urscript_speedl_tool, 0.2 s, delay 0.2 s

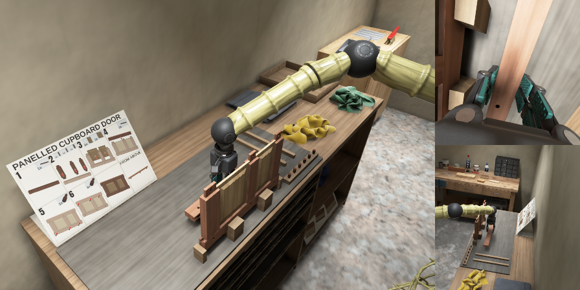R 23 835 852, -1 100 0, -76 0 65, 45. Base. Camera 918, 0 61 79, 100 0 0

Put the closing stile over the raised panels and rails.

speedl(in_tool([-0.013, 0.015, -0.169, -0.63, -0.07, 0.07]), a=5)
rq_move(176)
set_base([0.000, 0.000, 0.00])
